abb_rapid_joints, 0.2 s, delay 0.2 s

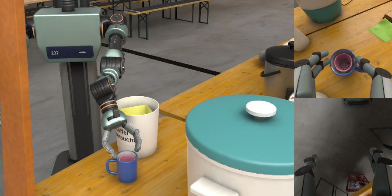R joints 57 0 59 0 -115 -90, 656 -238 82, 0 0 -100, 0 100 0, 126, tips 0 -75 146, 12 74 147, -12 74 147. L joints 65 -4 36 -26 -62 112, 838 268 110, 63 32 -71, 31 -94 -15, 65, tips 0 40 145, 12 -43 147, -12 -40 147. Torso joints 581. Camera 1894 291 771, -91 5 -40, 6 100 -1
T_ROB_R: MoveAbsJ [56.8,0.0,58.6,0.0,-115.4,-90.0], vmax, fine, tool0;
T_ROB_R: g_MoveTo 126.1;
T_ROB_R: Set_thumb [0.0,-74.9,145.6];
T_ROB_R: Set_index [11.5,73.6,146.7];
T_ROB_R: Set_middle [-11.5,73.6,146.7];
T_ROB_L: MoveAbsJ [64.5,-4.3,36.1,-25.9,-62.0,112.1], vmax, fine, tool0;
T_ROB_L: g_MoveTo 64.8;
T_ROB_L: Set_thumb [0.0,40.3,145.5];
T_ROB_L: Set_index [11.5,-43.4,146.5];
T_ROB_L: Set_middle [-11.5,-39.8,147.2];
Set_torso [581.4];

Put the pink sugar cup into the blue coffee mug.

T_ROB_L: MoveAbsJ [64.7,-4.3,36.8,-25.7,-62.9,111.7], vmax, fine, tool0;
T_ROB_L: g_MoveTo 74.9;
T_ROB_L: Set_thumb [0.0,49.7,145.5];
T_ROB_L: Set_index [11.5,-48.5,146.5];
T_ROB_L: Set_middle [-11.5,-48.3,146.5];
